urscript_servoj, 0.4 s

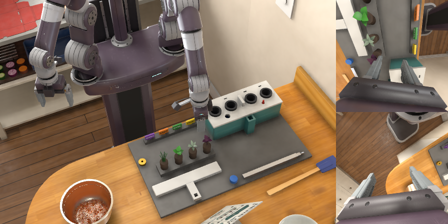R joints 50 -17 13 140 0 44 -25, 183 -334 261, 0 -1 -100, 42 91 0, 94. L joints -8 19 24 108 -2 30 84, 407 142 145, 0 2 -100, -96 28 0, 53. Torso joints 829. Base. Camera 1378 -324 1519, -60 21 -77, 38 92 -5
servoj([0.8709, -0.3033, 0.2253, 2.4499, -0.0025, 0.7641, -0.4371]) # right
rq_move(0) # right
servoj([-0.1476, 0.3252, 0.4153, 1.8786, -0.0396, 0.5210, 1.4646]) # left
rq_move(112) # left
set_torso([0.829])
set_base([0.000, 0.000, 0.0000])

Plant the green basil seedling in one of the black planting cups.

servoj([0.8719, -0.3023, 0.2253, 2.4493, -0.0014, 0.7649, -0.4389]) # right
servoj([-0.3359, 0.5155, 0.3338, 1.6230, -0.0113, 0.6719, 1.8461]) # left
